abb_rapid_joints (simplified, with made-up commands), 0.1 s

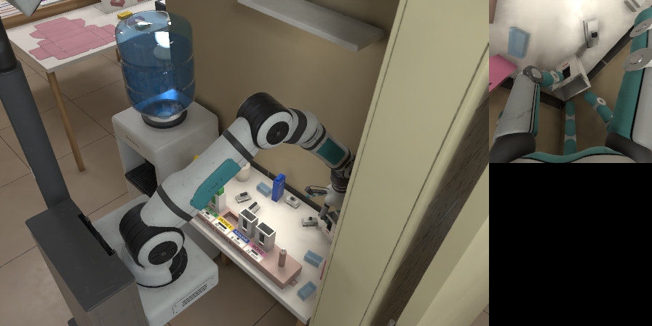R joints 10 48 88 -1 38 6, 669 -113 118, 8 -3 -100, 96 -27 9, 50, tips 0 -33 147, 113 -37 129, 20 27 147, -20 27 146, -112 -36 129. Torso joints 785. Base. Camera -191 -551 1185, 51 53 -68, 74 -68 3
MoveAbsJ [10.3,48.4,88.5,-1.1,38.0,6.1], v10, fine, tool0;
g_MoveTo 50.4;
Set_thumb [0.0,-33.0,146.6];
Set_index [112.6,-36.6,129.2];
Set_middle [19.6,26.7,146.5];
Set_ring [-20.0,26.8,146.3];
Set_little [-112.4,-36.5,129.0];
Set_torso [785.4];
Set_base [0.0,0.0,0.0];

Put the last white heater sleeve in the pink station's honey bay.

MoveAbsJ [10.5,48.9,88.3,-0.9,37.6,5.9], v50, fine, tool0;
g_MoveTo 41.6;
Set_thumb [0.0,-28.1,146.6];
Set_index [112.5,-36.5,129.3];
Set_middle [16.6,22.7,146.5];
Set_ring [-17.0,23.8,146.3];
Set_little [-112.8,-36.4,129.2];
